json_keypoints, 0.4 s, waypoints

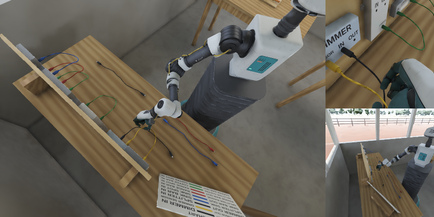R 423 -508 142, 49 3 -87, -26 -95 -18, 12, tips 18 28 107, 17 67 107, 7 44 74, -10 40 66, -21 39 60. Base. Camera 645 -439 1009, -39 2 -92, -20 97 11
{"arm": {"points": [364.1, -511.5, 246.7, 426.8, -492.4, 145.0, 418.5, -523.2, 139.2], "thumb": [17.6, 27.6, 106.5], "index": [17.3, 66.6, 107.4], "middle": [6.6, 43.6, 73.6], "ring": [-9.9, 40.4, 65.8], "little": [-20.9, 38.9, 59.8]}, "base": [0.0, 0.0, 0.000]}

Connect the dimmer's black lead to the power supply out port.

{"arm": {"points": [363.8, -507.9, 248.8, 426.7, -488.8, 147.0, 418.2, -520.3, 141.3], "thumb": [17.6, 27.5, 106.5], "index": [17.1, 67.1, 107.1], "middle": [6.6, 43.6, 73.8], "ring": [-10.0, 40.6, 65.0], "little": [-20.6, 38.8, 59.8]}, "base": [9.9, 66.7, -0.002]}
